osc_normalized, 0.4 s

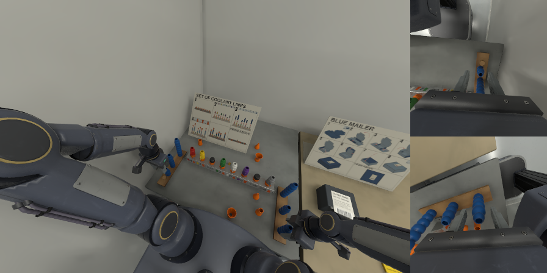R 252 -237 83, 5 19 -98, -97 25 0, 56. L 242 355 152, 0 0 -100, -1 100 0, 42. Base. Camera 43 31 741, 60 26 -75, 40 -92 0

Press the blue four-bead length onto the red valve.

[0.003, -0.001, -0.120, 0.007, 0.010, 0.001, 0.72, 0.002, -0.001, 0.000, 0.000, 0.000, 0.000, 0.23, 0.000, 0.000, 0.000]
